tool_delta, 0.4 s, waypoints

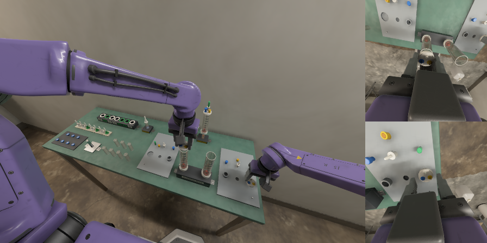R 337 593 236, 0 100 0, 96 -1 -30, 53. L 5 383 287, 0 100 0, 96 0 -29, 41. Base. Camera 644, 0 68 73, 100 0 0

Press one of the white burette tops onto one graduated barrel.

R500500512500500500500 L500500510500499500489 B500500500
